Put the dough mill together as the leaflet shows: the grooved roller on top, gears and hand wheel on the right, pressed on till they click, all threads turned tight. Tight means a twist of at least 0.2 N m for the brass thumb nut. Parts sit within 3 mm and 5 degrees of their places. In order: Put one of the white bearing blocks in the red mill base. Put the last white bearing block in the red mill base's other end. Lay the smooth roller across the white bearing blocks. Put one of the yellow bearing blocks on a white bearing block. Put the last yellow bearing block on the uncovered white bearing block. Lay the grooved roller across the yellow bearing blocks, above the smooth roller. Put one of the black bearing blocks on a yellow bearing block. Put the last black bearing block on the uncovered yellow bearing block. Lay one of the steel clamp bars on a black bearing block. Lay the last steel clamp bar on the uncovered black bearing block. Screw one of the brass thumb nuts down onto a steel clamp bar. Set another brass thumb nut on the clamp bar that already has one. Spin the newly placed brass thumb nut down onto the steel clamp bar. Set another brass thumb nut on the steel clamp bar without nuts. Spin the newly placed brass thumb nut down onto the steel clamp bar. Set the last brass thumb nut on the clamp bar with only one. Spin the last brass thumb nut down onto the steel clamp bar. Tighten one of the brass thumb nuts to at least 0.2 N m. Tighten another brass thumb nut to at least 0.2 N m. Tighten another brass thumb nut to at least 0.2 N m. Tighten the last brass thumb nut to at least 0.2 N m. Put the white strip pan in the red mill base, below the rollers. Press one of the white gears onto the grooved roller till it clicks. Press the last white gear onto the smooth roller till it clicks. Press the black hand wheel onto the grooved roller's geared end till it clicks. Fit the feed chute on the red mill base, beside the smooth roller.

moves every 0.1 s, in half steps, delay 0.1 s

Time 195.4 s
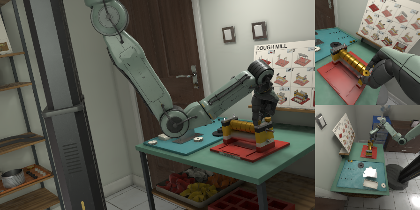C511 R587594577482596523576499565011t519536648i521576650m509554576r486552567e499573537

R496502498500578498500t501511497i501490497
R494502499500574500500t502513496i502487496
R494502499500570500500t502514496
R496500502500566498500i502487496
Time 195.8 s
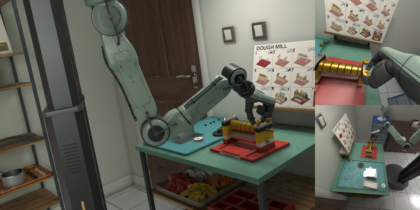C511 R587594577497595530599499514010t519536648i521576649m509554576r486552567e483577538

R496500502500564498500
R496500502500564500500
R496500504500564500500
R498500502498550500500
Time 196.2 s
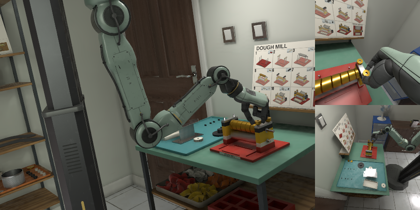C511 R587594577512595528594498466010t519537648i521576649m509554576r486552567e477577539

R498500502498524500500
hold
R500500500
hold
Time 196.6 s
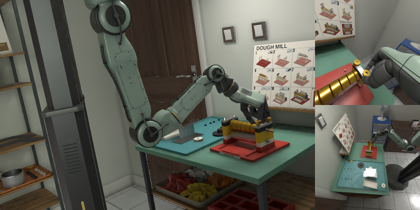C511 R587594577515595526590498457010t519537648i521576649m509554576r486552567e478577540

Rt501507498i501493498
Rt499500500i500500501
Rt500499500i500501500
hold
Rt500499500i500500499
Rt500499500i500501500
Rt500498500i499502500
hold
Rt500498500i500501500m500499502r500499502
Rt501498500i500501500m500499507r500498506
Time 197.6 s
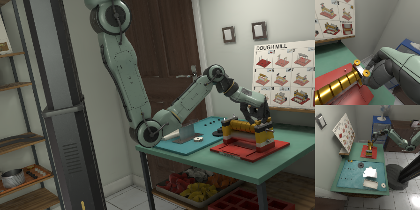C511 R587594577515595526590498457015t519533648i520580650m509554576r486552567e478577540

R502500502493500505500i500501500r500499506
R503500506479500512500t501498500i500501500m499500507r500499507
R505500509468500517500t500499500i500501500m499501505r500499506
R505500509466500520500r500498505
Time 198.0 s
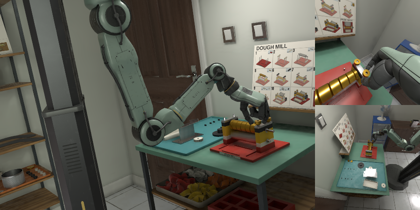C511 R587594577511598519590498457017t520531648i520581650m508553583r486550574e481577542

R492498503474498515500m500500503
R469498490487496507500m500500502
R453498491496494502500m500500502r500500501
R449498502500492502500i500497500m500500502
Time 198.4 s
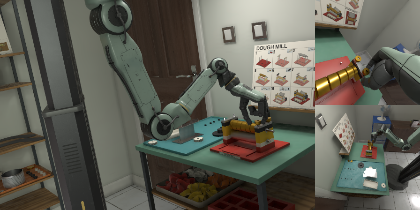C511 R583594576501600500591499459020t520531648i520586650m508553587r487548579e485576546

R459500524500492502500i500493499
R481500546500492500500i501492499m500499501
R509500549502490500500i501492499
R536502536502490500500i500498500
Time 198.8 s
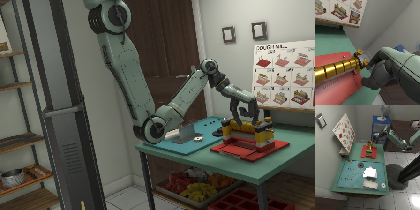C511 R576593581501600500593499463017t520530648i520580650m508553589r487548580e483576547

R547502509500490500500i500501500
R540500480500492500500i500502500
R522498462502492500500i500503501
R503500456502492500500i499504501
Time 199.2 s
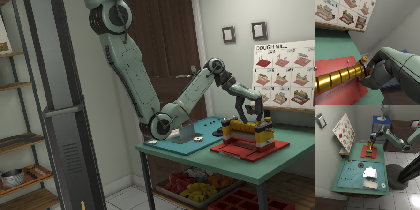C511 R585594582500600500595500470016t520530648i521579649m508552589r487548580e488575548

R483500456500494500500i498503501
R465500468500494500500i498498499
R457500489500494500500i499495499
R454500515500492500500i500493499
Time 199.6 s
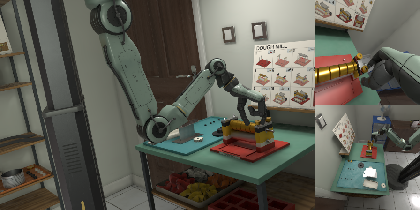C511 R581594574500600500597500475021t520530648i519588651m508552589r487548580e481577543

R470502537500492500500i500492499
R496502550500492500500i501492499
R524500553502488500500i500494499
R544502523500490502500i499500500
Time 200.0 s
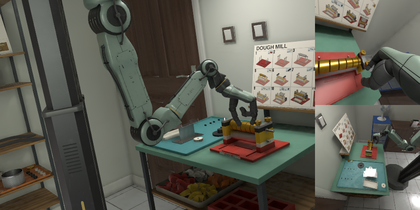C511 R576594580501600500598499479017t520530648i520580650m508552589r487548580e480577544

R546500489502492500500i500502500
R530498465502492498500i500503500
R509498457500492500500
R491500455500492500500
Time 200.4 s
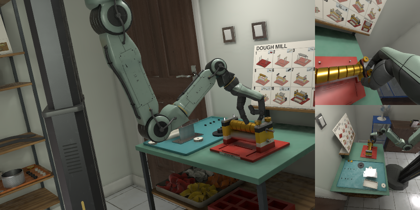C511 R585594580500600500599500487018t520530648i521583650m508552589r487548580e485576545

R472500465500494500500i499497500
R458500481500494500500
R455502505500492500500i500493499
R460502530500492500500i501491499
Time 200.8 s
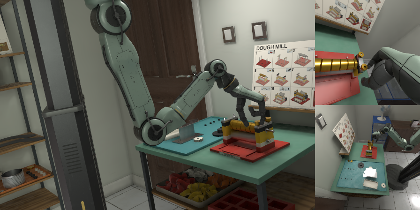C511 R579594573500600500600500493021t520530648i519589651m508552589r487548580e478577541

R483500546500492500500i501491499
R514500558502488500500i501490499
R536502538500488500500
R544502503500490502500i499502500
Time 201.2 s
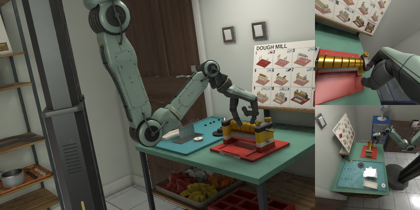C511 R578594582501600500600499499016t520530648i521578650m508552589r487548580e481577543

R535498472502492500500i500503500
R519496458502492498500i499504500
R499500454500494500500i499505500
R478500459500494500500i499499500
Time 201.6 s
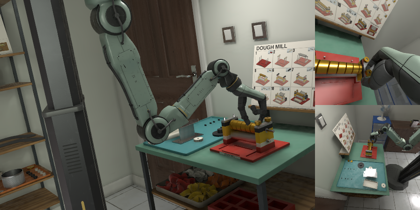C511 R585594577500600500600500506019t520531648i520585650m508552589r487548580e484576542

R462500476500494500500
R454502495500492500500i500493499
R458502519500492500500i501491499
R473500545500492500500i501488498
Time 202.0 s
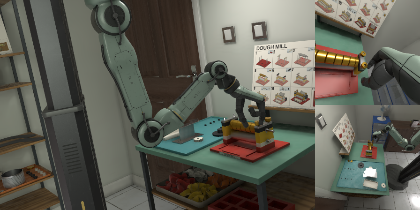C511 R579594572501600500600499509022t520530648i519591651m508552589r487548580e478577539

R498500556502488502500i501489499
R523500563504482502500i502487498
R540500541500484500500
R543502497500488500500i499504501
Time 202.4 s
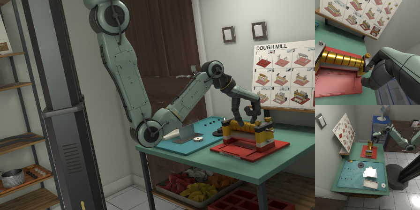C511 R580594581500600500599500516014t520530648i521575649m508552589r487548580e482577542

R531500459502492500500i499505501
R510498449502492498500i499506501
R487500452498494500500i499502500
R467500468498494500500
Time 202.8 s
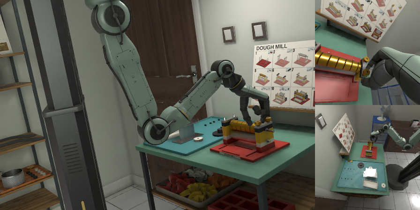C511 R585594574500600501597500523019t520531648i520585650m508552589r487548580e483577540

R457502489500492500500i500496499
R454502513500492500500i501493499
R466500534500490502500i501491499
R488500555502488502500i501490499
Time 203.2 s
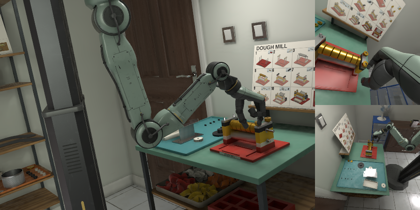C511 R579594571501600500597499526021t520530648i519588650m508552589r487548580e477578538

R509500565504486500500i501491499
R534502536500488500500
R543502497500490502500i499503501
R536500468502492500500i499504501
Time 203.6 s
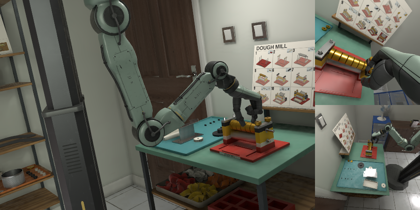C511 R580594580501600500594500533016t520530648i521577649m508552589r487548580e481577541

R517498458500492498500i499505501
R497500453500494500500i499501499
R478500463500494500500i500497499
R460502477500494500500i500495499
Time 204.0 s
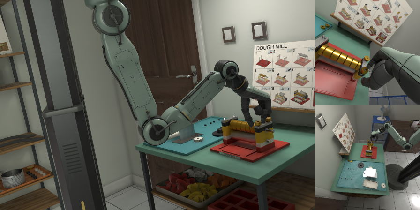C511 R585594572500600501592499539020t520531648i519587651m508552589r487548580e483577539

R454502501500492500500i501493499
R456500529500490502500i501491499
R476500550500490502500i501491499
R505500561500488502500
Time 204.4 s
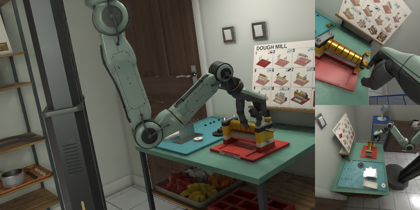C511 R577594572500600501590499543017t520530648i520580649m508552589r487548580e478577538

R522502539500492502500
R515500512i500503500
R502500496i500504500
hold
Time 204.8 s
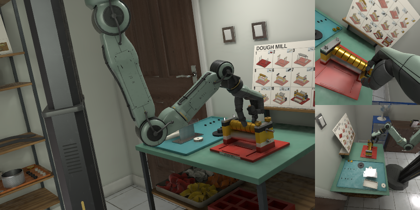C511 R580594579500600500588500547017t520530648i521579649m508552589r487548580e482577540

Ri499502501
hold
hold
hold
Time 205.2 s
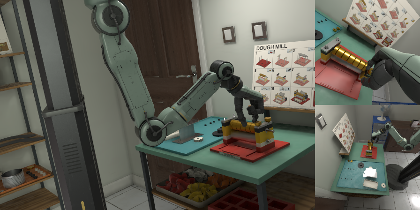C511 R580594579500600500588500547018t520531648i520583650m508552589r487548580e482577540

R512498497500498500500
R527500495500496500500
R532500487500494498500
R527500477i499501499
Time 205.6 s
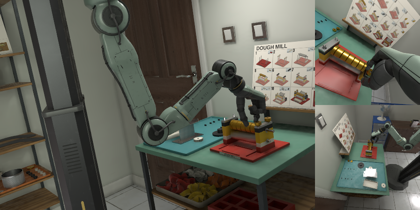C511 R583594579500600500587500550017t520531648i521581650m508552589r487548580e486576540

R516500468500496500500
R506498468500496500500
R500500480
Ri500496500
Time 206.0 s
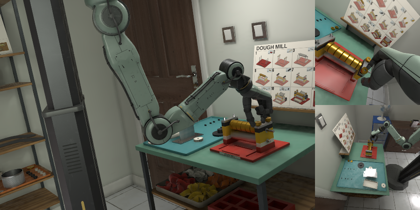C511 R586594573500600501585499552019t520531648i520585650m508552589r487548580e487576539

hold
Ri500496500
Ri500496499
Ri500495499
R498496500
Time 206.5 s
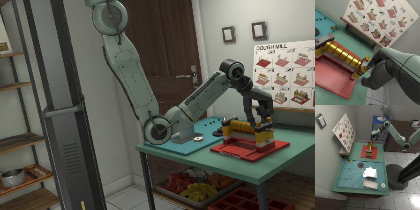C511 R586594573500600500585499552019t520530648i520584650m508552589r487548580e487576539

R498476500
R498456504500498500500i500494499
R501454530498496500500i500497500
R505468561494492497500i500501500
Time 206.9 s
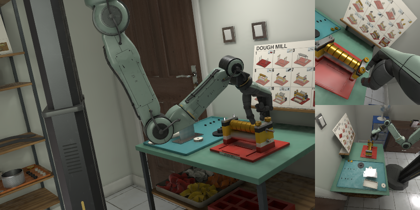C511 R586588573501600500585499553016t520530648i520579649m508552589r487548580e491575540

R506494587492490495500i500503500
R507516601494490495500i500502500
R506524605494488495500
R507524603495488493500
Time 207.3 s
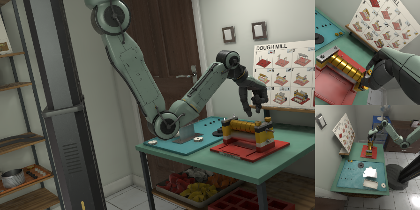C511 R587588593503600495581500559018t520531648i520582650m508552589r487548580e495573548

R507526603495488493500
R508526606495488491500
R508526606495488491500
R506524605495488491500
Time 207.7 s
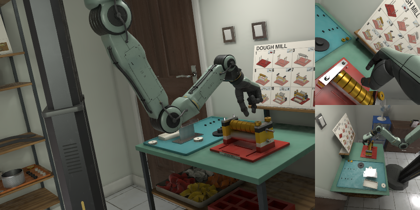C511 R589593616509599490575500566018t520531648i520582650m508552589r487548580e499570557

R506524605495488491500
R506526605497488492500
R507526603497488492500
R507524603497488492500
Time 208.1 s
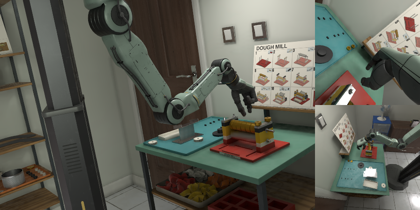C511 R591599639515598487569499573018t520531648i520582650m508552589r487548580e503565569

R506524605497488492500
R507526603497488492500
R507524599497488492500
R508522593497488492500
